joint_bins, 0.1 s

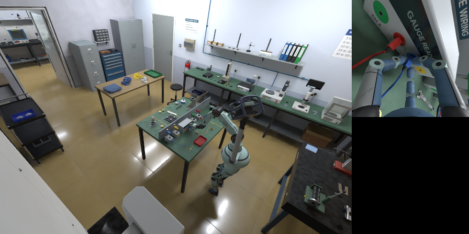R joints 4 44 111 5 -32 58, 644 -53 57, 79 -10 -61, 20 -89 40, 21, tips 0 -21 145, 12 7 143, -18 10 146. Torso joints 308. Base. Camera -149 1499 1551, 45 -66 -61, -80 -59 5

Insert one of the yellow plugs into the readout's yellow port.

128 127 129 128 128 128 50 128 127 128 129 128 128 128 128 128 128 128 128 128
